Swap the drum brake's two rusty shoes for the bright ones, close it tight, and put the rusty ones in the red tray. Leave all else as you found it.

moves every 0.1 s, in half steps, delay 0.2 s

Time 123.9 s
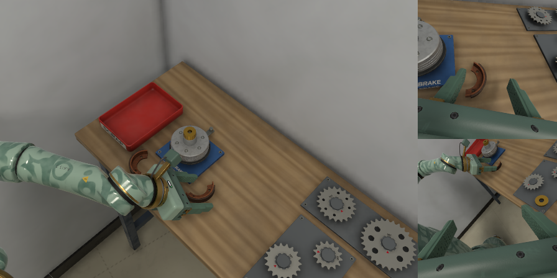C555 R520656266466562570594529520110e569672185 L498707354569564534544500410070e389668350

hold
hold
L499500498
hold
hold
L498500501
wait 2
L511516506500500500460
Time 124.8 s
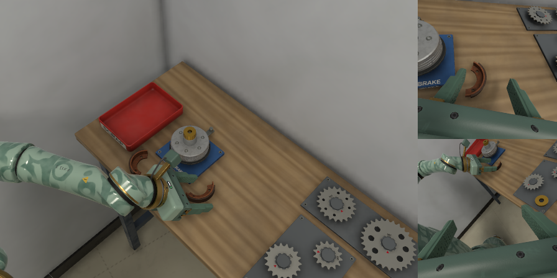C555 R520656265466562570594529520110e569673185 L498707354569565533544500410070e389668350

L523532512502500499460
L517536510502500499471
L506528504500500500500
L500516500
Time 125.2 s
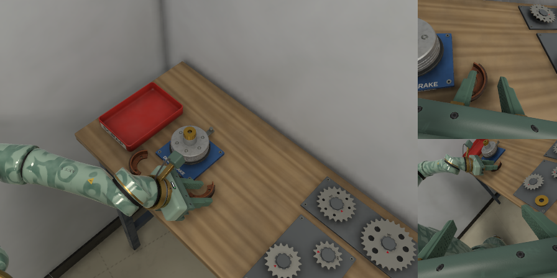C555 R520656266466562570594529520110e569673185 L501712356569564534544500410023e392673350

hold
hold
hold
L499498498500500500476
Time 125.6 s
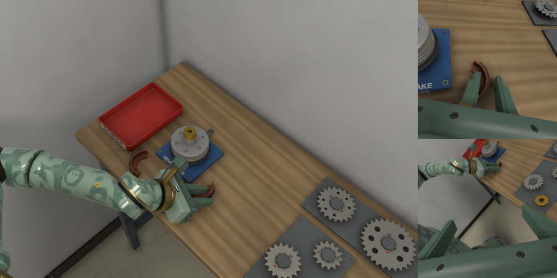C555 R520656266466562570594529520110e569672185 L501715356569564534544500410024e392674350

hold
hold
hold
hold
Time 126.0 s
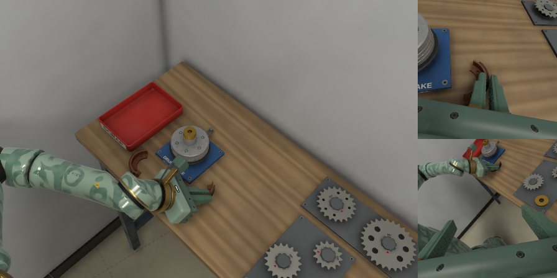C555 R520656265466562570594529520110e569673185 L501715356569564534544500410007e392673350

hold
L498470501
L495440504500496500500
L491422515500492500500
L489416524499486498500
L482422538500484500500
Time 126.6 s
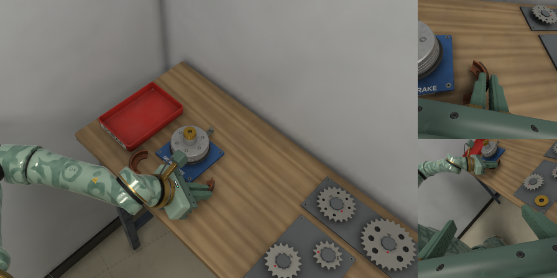C555 R520656266466562570594529520110e569672185 L501707357568564535546500411007e391669350

L474434550500484500500
L468448566499482498500
L462460578499480498500
L457474588500480500500
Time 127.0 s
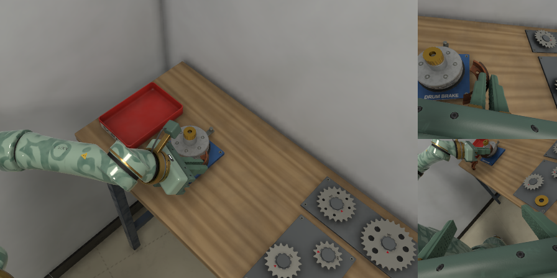C555 R520656265466562570594529520110e569673185 L495690369563564544558499418007e388663350

L454488596500480500500
L451500599500478500500
L449508600500478500500
L451516598502478499500
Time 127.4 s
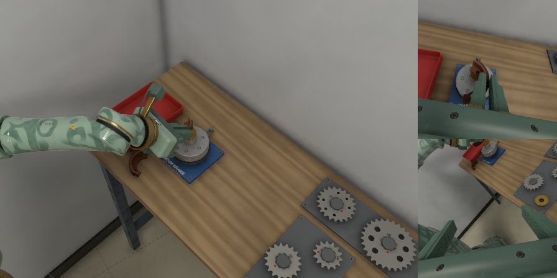C555 R520656265466562570594529520110e569673185 L487687387556565551568499427007e384659348

L452524595501478497500
L453536592499478498500
L456548584500478500500
L464560568502480499500
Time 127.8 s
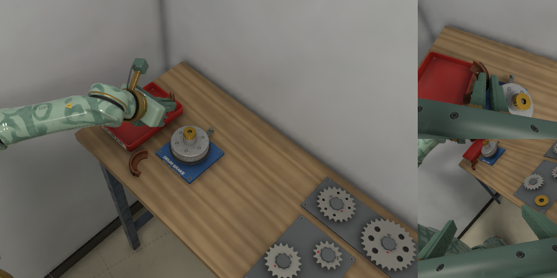C555 R520656265466562570594529520110e569673185 L476691409548565559579497439007e383659348

L472568551502482499500
L484568533500488500500
L492562517500494500500
L496548506
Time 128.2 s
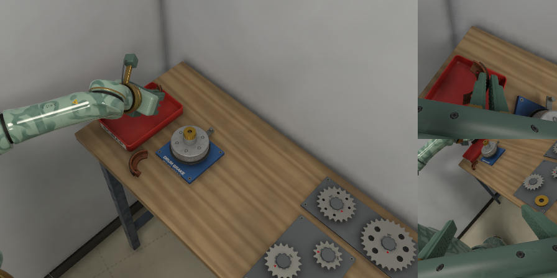C555 R520656266466562570594529520110e569672185 L469705423539564566587497451007e386664349

L499532498
L501516497
L499504498
hold
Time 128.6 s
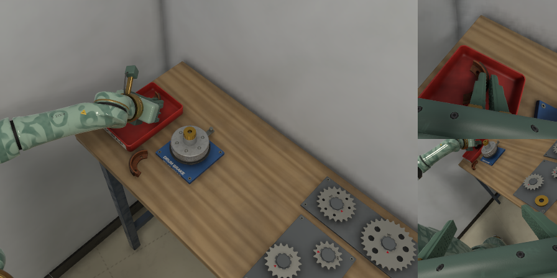C555 R520656266466562570594529520110e569672185 L468714425538564566588497452007e387667349

hold
L500502500
L500506500
hold
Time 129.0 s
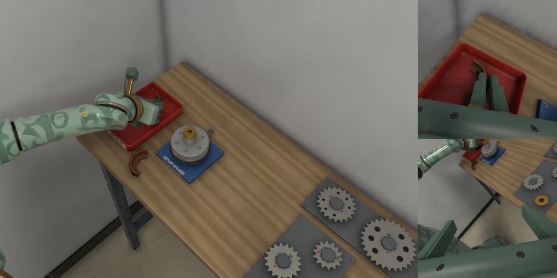C555 R520656265466562570594529520110e569672185 L468715425538564566588497452007e387667349

hold
L499506498500498500512
hold
hold
hold
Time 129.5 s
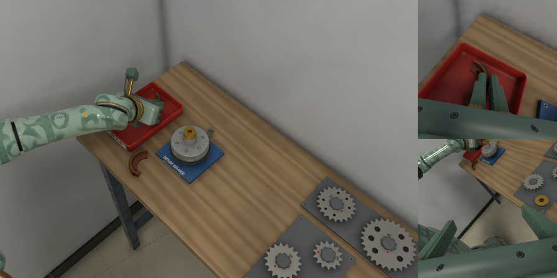C555 R520656265466562570594529520110e569673185 L468715424538564567588497453019e387667349

hold
hold
L500480500
L498460496
L494454481501498502500
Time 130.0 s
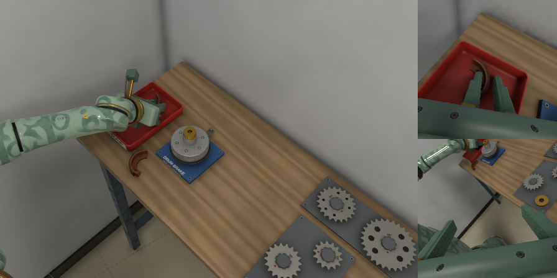C555 R520656266466562570594529520110e569673185 L468713425538564567588497453019e387667349

L490462461501496502500
L481474441500492500500
L475484422498488501540
L472492410499486503540
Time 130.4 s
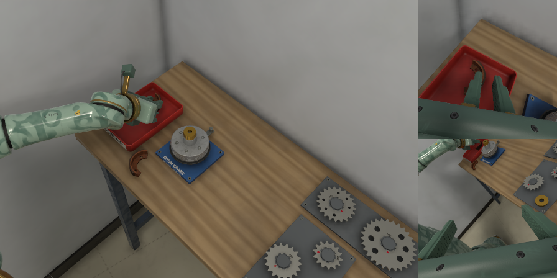C555 R520656266466562570594529520110e569673185 L466706417535564568590498456019e381661347

L471496408501486502534
L471500408501486502500
L471500408499486503500
L472502414499486503500
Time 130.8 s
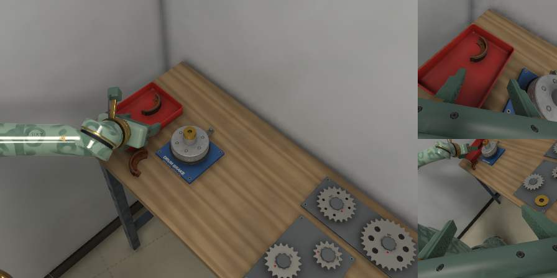C555 R520656266466562570594529520110e569673185 L459704394526564572594499467070e375652343

L476504423499488503500
L483512444
L490518467
L496514486500498500500
